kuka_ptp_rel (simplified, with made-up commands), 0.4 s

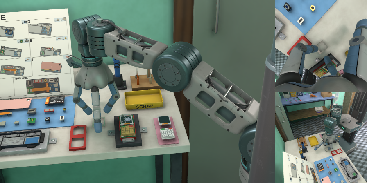R joints 11 -57 52 38 27 90 117, 600 312 55, 0 0 -100, -14 -99 0, 33, tips 0 -26 158, 124 0 138, 0 26 158, -124 0 138. Torso joints 457. Base. Camera -378 407 705, 83 -19 -52, -25 -97 -4

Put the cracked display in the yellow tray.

PTP_REL {A1 4.07, A2 -3.47, A3 -2.82, A4 2.62, A5 -6.31, A6 0.47, A7 -9.31}
